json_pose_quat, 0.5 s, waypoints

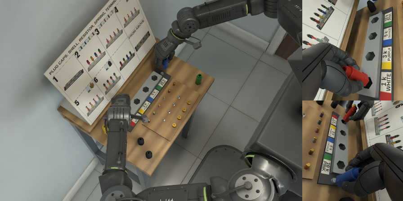R 517 -139 85, -1 -1 -100, 43 90 -1, 16, tips 13 24 105, 20 53 105, 5 52 105, -8 34 51, -18 34 46. L 531 90 64, 0 -1 -100, -63 78 -1, 16, tips 13 -25 104, 20 -53 105, 5 -53 105, -8 -35 48, -18 -35 44. Base. Camera 187 399 1189, 24 -32 -92, -83 -56 -2
{"right": {"position": [0.517, -0.139, 0.085], "rotation": [0.002, -0.220, -0.975, 0.006], "gripper": 0.016, "thumb": [0.013, 0.024, 0.105], "index": [0.020, 0.053, 0.105], "middle": [0.005, 0.052, 0.105], "ring": [-0.008, 0.034, 0.051], "little": [-0.018, 0.034, 0.046]}, "left": {"position": [0.531, 0.090, 0.064], "rotation": [0.003, 0.333, -0.943, 0.004], "gripper": 0.016, "thumb": [0.013, -0.025, 0.104], "index": [0.020, -0.053, 0.105], "middle": [0.005, -0.053, 0.105], "ring": [-0.008, -0.035, 0.048], "little": [-0.018, -0.035, 0.044]}, "base": [0.000, 0.000, 0.000]}

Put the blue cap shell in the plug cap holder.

{"right": {"position": [0.533, -0.029, 0.077], "rotation": [0.003, -0.403, -0.915, 0.000], "gripper": 0.001, "thumb": [0.014, 0.032, 0.103], "index": [0.020, 0.050, 0.104], "middle": [0.005, 0.047, 0.103], "ring": [-0.008, 0.035, 0.049], "little": [-0.018, 0.035, 0.044]}, "left": {"position": [0.532, 0.091, 0.064], "gripper": 0.001, "thumb": [0.014, -0.033, 0.102], "index": [0.019, -0.050, 0.104], "middle": [0.005, -0.049, 0.103]}, "base": [0.000, 0.000, -0.001]}
